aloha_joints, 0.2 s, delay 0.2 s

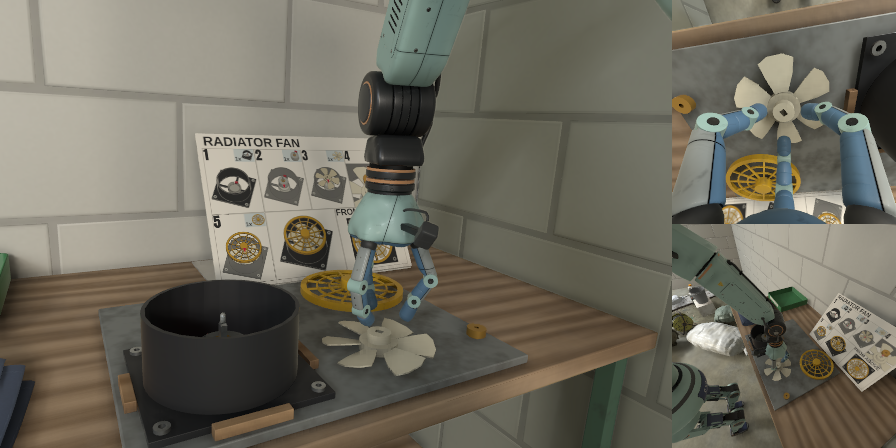R joints 11 23 113 3 36 -68, 417 -89 69, -1 0 -100, 58 81 -1, 45, tips 0 -31 147, 26 15 147, -26 15 147. Torso joints 243. Camera -58 233 299, 86 -46 -21, -46 -89 5
[0.200, 0.408, 1.964, 0.053, 0.625, -1.187, 0.31, 0.000, -0.031, 0.147, 0.026, 0.015, 0.147, -0.026, 0.015, 0.147, 0.243]

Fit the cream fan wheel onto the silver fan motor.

[0.198, 0.421, 1.965, 0.050, 0.610, -1.184, 0.31, 0.000, -0.029, 0.146, 0.025, 0.015, 0.146, -0.024, 0.014, 0.146, 0.243]
